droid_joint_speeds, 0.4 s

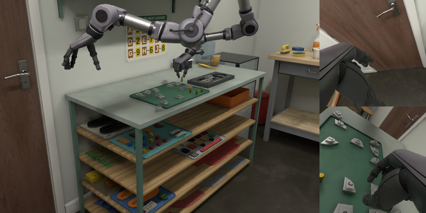R joints -26 18 107 46 -50 -49, 298 -278 940, 3 4 -100, 76 65 5, 14, tips 15 26 125, 22 66 125, 5 43 74, -11 40 66, -27 38 59. L joints 22 22 85 23 -70 -2, 592 425 1133, 0 0 -100, -100 0 0, 96, tips 15 12 123, 26 -105 124, 5 -106 125, -16 -106 122, -40 -102 103. Torso joints 727. Base. Camera 73 1468 1389, 19 -92 -35, -98 -20 1

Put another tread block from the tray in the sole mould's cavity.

[0.09, -0.24, -0.22, -0.02, -0.08, -0.39, 0.86, 0.000, 0.000, 0.000, 0.000, 0.000, 0.000, 0.000, 0.000, 0.000, 0.000, 0.000, 0.000, 0.000, 0.000, 0.000, 0.00, 0.00, 0.00, 0.00, 0.00, 0.00, 0.00, 0.000, 0.000, 0.000, 0.000, 0.000, 0.000, 0.000, 0.000, 0.000, 0.000, 0.000, 0.000, 0.000, 0.000, 0.000, 0.000, 0.000, 0.000, 0.000]
